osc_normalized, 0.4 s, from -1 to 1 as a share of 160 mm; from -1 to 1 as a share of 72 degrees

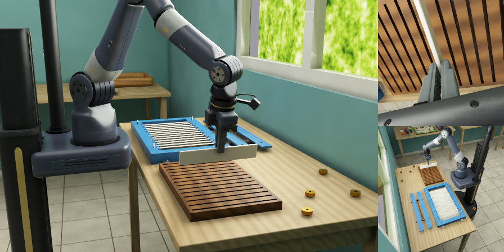R 385 -302 115, 2 20 -98, -1 -98 -20, 5. Base. Camera 5 -1312 448, 27 93 -24, 96 -28 0

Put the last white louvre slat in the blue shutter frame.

[0.013, 0.590, -0.022, 0.158, -0.011, -0.001, 1.00, 0.000, 0.000, 0.000]
